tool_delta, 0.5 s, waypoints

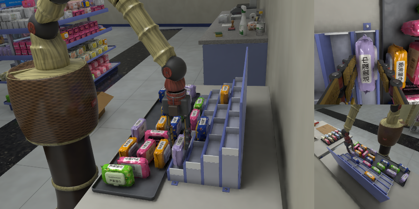R 29 549 900, 0 100 1, -95 0 31, 44. Base. Camera 678, -4 40 92, 100 10 0

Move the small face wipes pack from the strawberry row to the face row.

R500501521500500500497 B500500500
